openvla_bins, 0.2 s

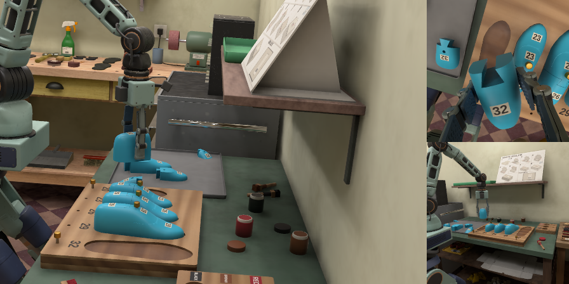R -210 15 1452, -8 96 27, 56 27 -79, 59. Base. Camera 573, 8 -96 -26

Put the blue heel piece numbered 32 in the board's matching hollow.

129 137 87 126 148 134 91 128 128 128
